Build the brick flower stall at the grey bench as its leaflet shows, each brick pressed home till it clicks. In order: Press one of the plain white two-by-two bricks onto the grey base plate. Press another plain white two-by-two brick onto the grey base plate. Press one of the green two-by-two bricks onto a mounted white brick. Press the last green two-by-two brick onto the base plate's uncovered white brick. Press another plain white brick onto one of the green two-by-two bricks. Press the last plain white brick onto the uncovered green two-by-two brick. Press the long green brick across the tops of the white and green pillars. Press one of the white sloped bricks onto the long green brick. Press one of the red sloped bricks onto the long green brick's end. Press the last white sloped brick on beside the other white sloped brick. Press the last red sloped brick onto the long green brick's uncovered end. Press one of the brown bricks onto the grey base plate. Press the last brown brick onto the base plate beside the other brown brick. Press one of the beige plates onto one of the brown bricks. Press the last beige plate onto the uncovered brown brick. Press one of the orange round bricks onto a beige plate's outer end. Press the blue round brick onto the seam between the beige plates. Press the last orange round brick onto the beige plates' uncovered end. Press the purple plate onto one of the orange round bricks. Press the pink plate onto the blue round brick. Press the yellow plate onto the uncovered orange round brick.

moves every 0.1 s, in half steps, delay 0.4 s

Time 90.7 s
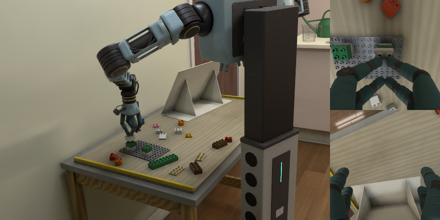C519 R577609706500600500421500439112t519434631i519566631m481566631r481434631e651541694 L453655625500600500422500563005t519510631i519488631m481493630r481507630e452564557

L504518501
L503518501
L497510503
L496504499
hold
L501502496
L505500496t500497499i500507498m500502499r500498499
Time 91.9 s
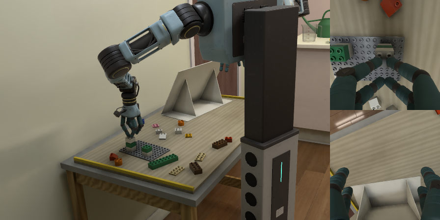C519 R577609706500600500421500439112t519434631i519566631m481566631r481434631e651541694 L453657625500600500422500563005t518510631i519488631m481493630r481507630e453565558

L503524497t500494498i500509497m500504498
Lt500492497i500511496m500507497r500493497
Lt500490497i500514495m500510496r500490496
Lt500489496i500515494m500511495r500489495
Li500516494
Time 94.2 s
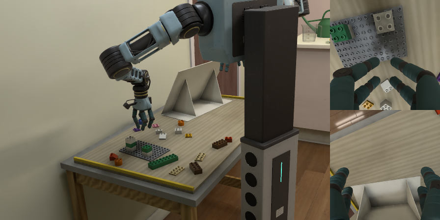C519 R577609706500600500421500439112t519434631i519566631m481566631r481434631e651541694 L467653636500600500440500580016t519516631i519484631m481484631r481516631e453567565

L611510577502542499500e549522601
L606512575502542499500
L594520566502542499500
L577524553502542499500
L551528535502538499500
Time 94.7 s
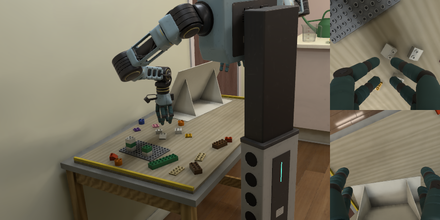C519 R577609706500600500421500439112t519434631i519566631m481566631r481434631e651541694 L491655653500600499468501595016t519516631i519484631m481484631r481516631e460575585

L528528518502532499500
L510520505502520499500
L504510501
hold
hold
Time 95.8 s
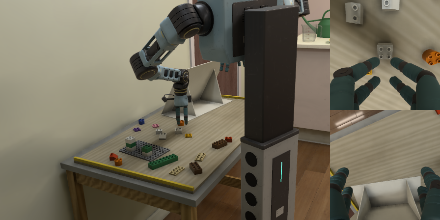C519 R577609706500600500421500439112t519434631i519566631m481566631r481434631e651541694 L509662666500600500504500600016t519516631i519484631m481484631r481516631e473579604

L499522498t500495500i500505500m500505500r500495500
L499516498
L499512498t500495500i500505500m500505500r500495500
Lt500497499i500505498m500505498r500495498
Lt500493497i500511495m500512495r500489495
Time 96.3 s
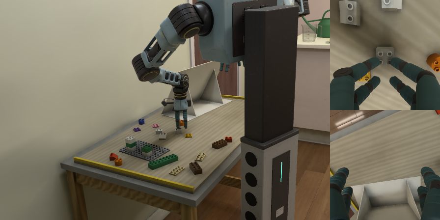C519 R577609706500600500421500439112t519434631i519566631m481566631r481434631e651541694 L508667666500600500504500600016t519516631i519484631m481484631r481516631e475581605

Lt500492496i500514494m500513494r500487494
L499498498t500492496i500514494
L499490498t500491497i500515494m500510496r500490496
L499478496t500492497i500513495m500508497r500492497
L496460489500506500500t500495499i500509497m500504499r500496499
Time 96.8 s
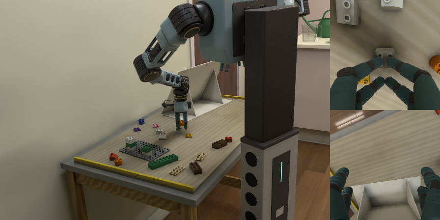C519 R577609706500600500421500439112t519434631i519566631m481566631r481434631e651541694 L508669666499600500504500600005t519510631i519489631m481494629r481507629e476581605

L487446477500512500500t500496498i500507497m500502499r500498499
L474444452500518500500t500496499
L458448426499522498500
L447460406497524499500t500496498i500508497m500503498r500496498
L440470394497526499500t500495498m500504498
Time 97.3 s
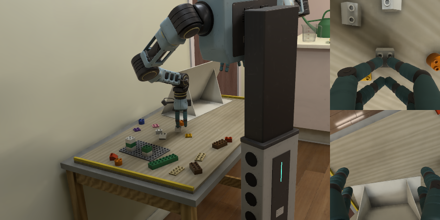C519 R577609707500600500421500439112t519434631i519566631m481566631r481434631e651541694 L508665666499600500506500600005t519511631i519489631m481494630r481506630e475580604

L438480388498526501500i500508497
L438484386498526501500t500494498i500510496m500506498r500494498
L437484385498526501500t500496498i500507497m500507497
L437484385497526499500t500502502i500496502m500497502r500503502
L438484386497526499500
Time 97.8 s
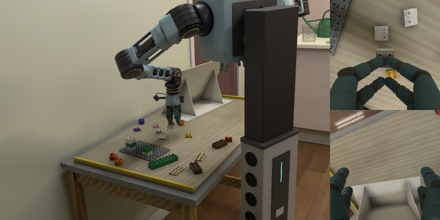C519 R577609706500600500421500439112t519434631i519566631m481566631r481434631e651541694 L498656649500600500522500598004t519510631i519490631m481494629r481507629e461574591

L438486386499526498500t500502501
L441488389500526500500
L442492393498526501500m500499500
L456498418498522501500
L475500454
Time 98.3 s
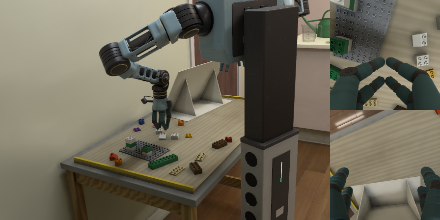C519 R577609706500600500421500439112t519434631i519566631m481566631r481434631e652541694 L485652625500600500540500591001t519509631i519492631m481492631r481508631e451564568

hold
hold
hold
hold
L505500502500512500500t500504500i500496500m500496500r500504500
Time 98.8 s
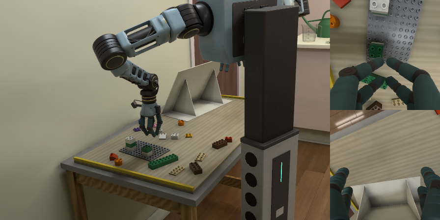C519 R577609706500600500421500439112t519434631i519566631m481566631r481434631e651541694 L475651608500600500554500584003t519510631i519491631m481491631r481509631e451555549

L508500510500522500500t500506500i500493500m500493500r500507500
L514502521500534500500i500494500m500494500
L519504529500542500500t500503500
L528506541500546500500
L535506551500548500500
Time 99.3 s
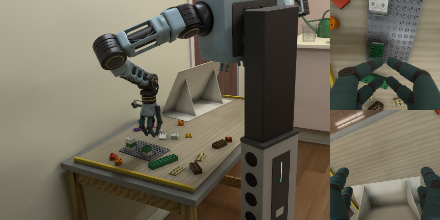C519 R577609706500600500421500439112t519434631i519566631m481566631r481434631e651541694 L475651609500600500557500582006t519512631i519489631m481489631r481511631e451555549

L541508562500548500500
L547508570502548499500
L549510576502546499500
L551510577502546499500
L551510577500548500500
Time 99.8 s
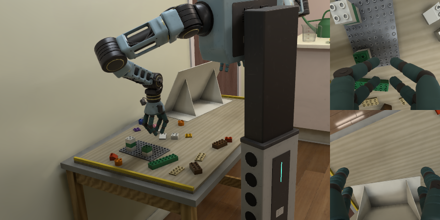C519 R577609706500600500421500439112t519434631i519566631m481566631r481434631e651541694 L480653617500600499580500560015t519516631i519484631m481484631r481516631e450558557

L551512577500548500500e521520592
L545514571502548499500e523516587
L540518562502546499500
L532522548502546499500
L523524534502546499500
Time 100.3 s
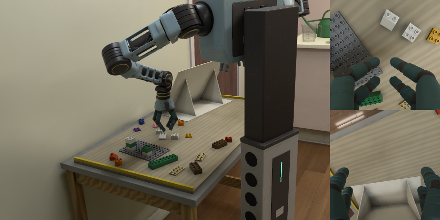C519 R577609706500600500421500439112t519434631i519566631m481566631r481434631e651541694 L491655633500600499596500529015t519516631i519484631m481484631r481516631e452565575

L514524521502542499500
L507520508502536499500
L503514501500524500500
L501506497
hold
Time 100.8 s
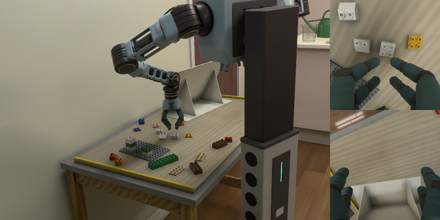C519 R577609706500600500421500439112t519434631i519566631m481566631r481434631e651541694 L498660645500600500600500495015t519516631i519484631m481484631r481516631e457569590

hold
hold
L499508498503500501500
L497516497
L497526497
L497528497
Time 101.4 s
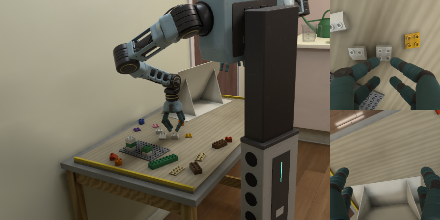C519 R577609706500600500421500439112t519434631i519566631m481566631r481434631e652541694 L499662646500600499598500481015t519516631i519484631m481484631r481516631e459569593

L499526498
L499522498t500495500i500505500m500505500r500495500
L499516498
L499512498t500495500i500505500m500505500r500495500
Lt500498499i500505498m500504498r500495498
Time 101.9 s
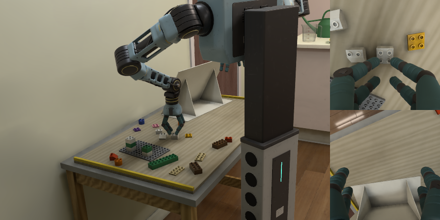C519 R577609706500600500421500439112t519434631i519566631m481566631r481434631e651541694 L498666646500600500598500481015t519516631i519484631m481484631r481516631e460571593

Lt500493497i500511495m500511495r500489495
Lt500492497i500513495m500512495r500488495
L499498498t500493497i500511496m500508497r500492497
L499488498t500492497i500513495m500508497r500492497
L499476496t500493497i500511495m500506497r500494497
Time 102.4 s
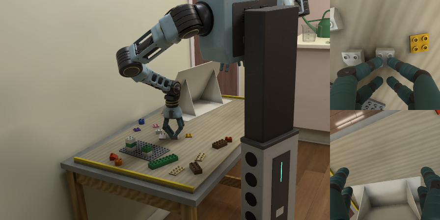C519 R577609706500600500421500439112t519434631i519566631m481566631r481434631e651541694 L498669646500600500598500481005t519511631i519489631m481490630r481510630e461573593

L497462492500490500500t500496498i500507497m500502499r500498499
L492454484500480500500t500496499m500501500
L485450469500470500500i500506498r500499500
L472452453500462500500i500508497m500503499r500497499
L462458437500458500500t500494498i500509496m500505498r500496498
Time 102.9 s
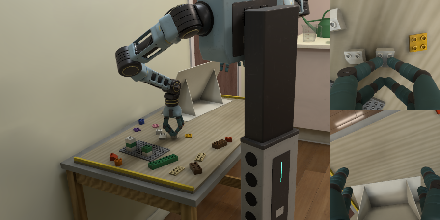C519 R577609706500600500421500439112t519434631i519566631m481566631r481434631e651541694 L498667646500600501598500481005t519511631i519489631m481494629r481506629e460572593

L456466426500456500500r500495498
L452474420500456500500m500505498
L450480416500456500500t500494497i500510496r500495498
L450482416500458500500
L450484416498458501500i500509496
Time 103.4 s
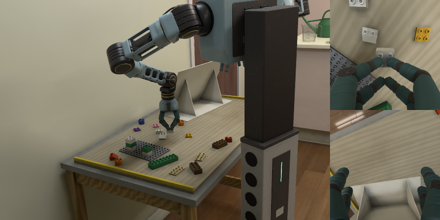C519 R577609706500600500421500439112t519434631i519566631m481566631r481434631e652541694 L493657638500600501600500506005t519511631i519489631m481493629r481506629e454567584

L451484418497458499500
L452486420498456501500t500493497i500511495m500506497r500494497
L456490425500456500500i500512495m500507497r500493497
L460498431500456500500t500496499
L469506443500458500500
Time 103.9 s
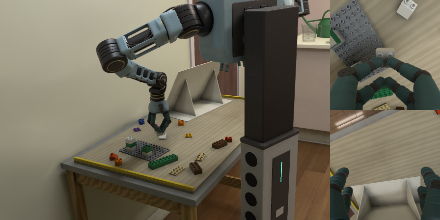C519 R577609706500600500421500439112t519434631i519566631m481566631r481434631e651541694 L482653620499600501593500537005t519511631i519489631m481494629r481506629e450560564

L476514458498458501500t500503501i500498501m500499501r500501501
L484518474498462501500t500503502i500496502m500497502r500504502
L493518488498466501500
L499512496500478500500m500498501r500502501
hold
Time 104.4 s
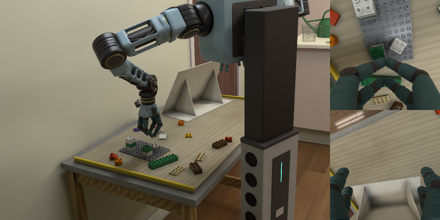C519 R577609706500600500421500439112t519434631i519566631m481566631r481434631e651541694 L473652606499600501576500565000t519507629i519494629m481494629r481506629e451553547

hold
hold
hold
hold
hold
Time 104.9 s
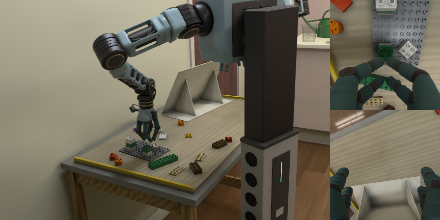C519 R577609706500600500421500439112t519434631i519566631m481566631r481434631e651541694 L472655604499600500563500578003t519510631i519491631m481491631r481509631e452554546

L508506497
L515512495
L517516494
L511518496
L504514499500502500500
L498508501
L496502499
L497498497
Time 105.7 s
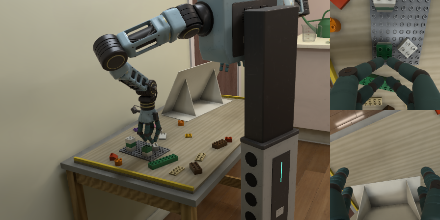C519 R577609706500600500421500439112t519434631i519566631m481566631r481434631e651541694 L474657603499600500563500578003t519510631i519491631m481491631r481510631e452555547

L501496496
L507496495
L506504498
L502512499
L500518500
